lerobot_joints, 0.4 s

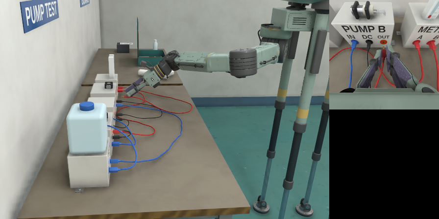R joints -63 92 99 116 146 61 -80, 859 72 60, 80 11 -59, 14 -99 0, 11. Torso joints 567. Base. Camera 668 1424 512, 2 -93 -36, -100 -3 2
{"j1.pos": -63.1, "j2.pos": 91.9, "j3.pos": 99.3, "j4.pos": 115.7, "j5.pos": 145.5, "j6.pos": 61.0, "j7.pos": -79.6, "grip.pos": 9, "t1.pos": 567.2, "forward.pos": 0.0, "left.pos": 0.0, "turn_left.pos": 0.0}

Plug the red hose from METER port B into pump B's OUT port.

{"j1.pos": -61.7, "j2.pos": 91.2, "j3.pos": 99.7, "j4.pos": 111.8, "j5.pos": 145.2, "j6.pos": 58.5, "j7.pos": -77.6, "grip.pos": 0, "t1.pos": 567.2, "forward.pos": 0.2, "left.pos": 0.1, "turn_left.pos": 0.0}
